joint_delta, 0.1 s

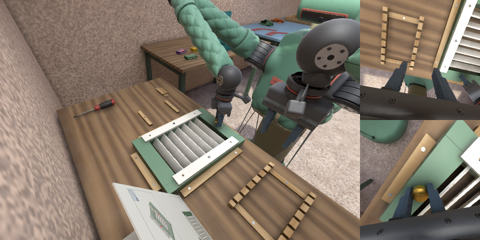R joints 126 30 -120 128 -70 64 119, 549 -31 54, -1 1 -100, 56 83 0, 29. L joints 126 52 -103 117 116 -94 69, 630 218 238, 0 -1 -100, 9 -100 0, 51. Torso joints 465. Camera 990 320 532, -42 -62 -67, -84 54 3

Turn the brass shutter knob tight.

R507495492499504494530471 L500500500500500500500500
